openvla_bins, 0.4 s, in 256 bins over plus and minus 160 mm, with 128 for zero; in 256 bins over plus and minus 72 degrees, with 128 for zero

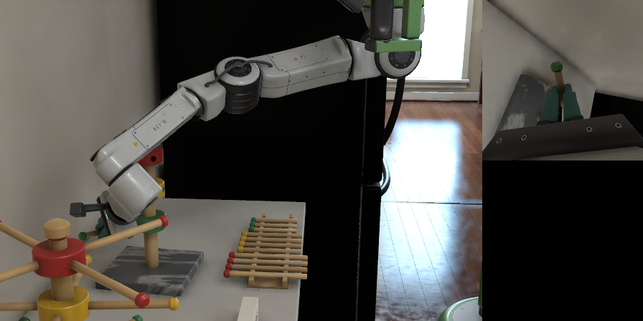R -287 148 1447, -42 41 81, -34 -90 28, 11. Base. Camera 671, -1 -96 -28

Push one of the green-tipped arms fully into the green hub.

137 127 134 128 129 127 0 128 128 128
